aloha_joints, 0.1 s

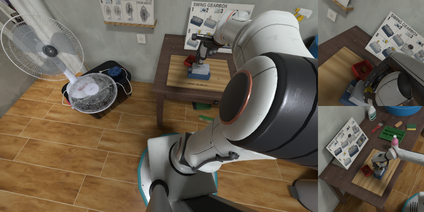R joints 26 -9 118 1 40 -26, 540 -185 846, 1 2 -100, 95 -30 0, 8, tips 22 51 176, 34 79 178, 9 80 178, -14 61 79, -31 60 72. Torso joints 257. Camera 6 146 1307, 50 -8 -86, -15 -99 0
[0.460, -0.155, 2.058, 0.013, 0.707, -0.453, 0.06, 0.022, 0.051, 0.176, 0.034, 0.079, 0.178, 0.009, 0.080, 0.178, -0.014, 0.061, 0.079, -0.031, 0.060, 0.072, 0.257]

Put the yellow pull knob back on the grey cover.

[0.461, -0.154, 2.057, 0.009, 0.715, -0.454, 0.00, 0.022, 0.079, 0.165, 0.031, 0.066, 0.173, 0.008, 0.065, 0.171, -0.014, 0.061, 0.079, -0.031, 0.059, 0.072, 0.256]
